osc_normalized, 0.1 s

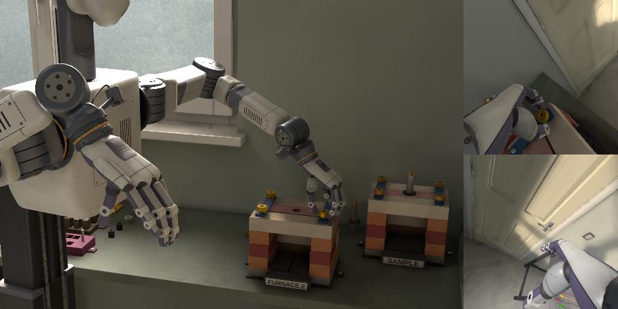R 420 -381 491, 0 0 -100, 100 0 0, 96, tips 15 -12 123, 21 106 124, 4 106 125, -13 107 122, -28 104 102. L 458 466 209, -1 0 -100, -100 9 1, 29, tips 15 -24 124, 24 -68 125, 6 -69 125, -10 -40 66, -21 -39 59. Base. Camera 929 -1181 896, -39 87 -30, 91 41 0

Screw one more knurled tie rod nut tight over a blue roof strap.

[0.000, 0.000, 0.000, 0.000, 0.000, 0.000, -1.00, 0.000, 0.000, 0.000, 0.000, 0.000, 0.000, 0.000, 0.000, 0.000, 0.000, 0.000, 0.000, 0.000, 0.000, 0.000, 0.000, 0.000, 0.000, -0.001, 0.002, 0.197, 0.39, 0.000, 0.000, 0.000, 0.000, 0.000, 0.000, 0.000, 0.000, 0.000, 0.000, 0.000, 0.000, 0.000, 0.000, 0.000, 0.000, 0.000, 0.000]
